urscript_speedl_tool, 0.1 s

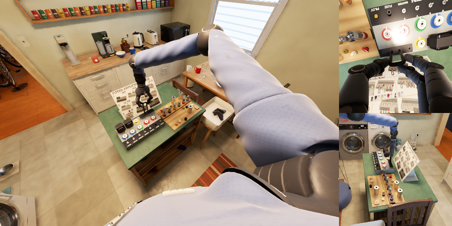R -203 677 689, -2 100 -3, -90 -3 -44, 27, tips 0 -26 176, 15 31 179, -15 16 175. Base. Head -17 49. Camera 1716, 1 76 65, 100 -1 0

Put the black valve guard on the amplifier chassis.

speedl(in_tool([0.004, 0.001, 0.012, 0.02, -0.04, 0.00]), a=5)
rq_move(235)
set_thumb([0.000, 0.000, 0.000])
set_index([0.000, 0.000, 0.000])
set_middle([0.000, 0.000, 0.000])
set_base([0.000, 0.000, 0.00])
set_head([0.00, 0.00])
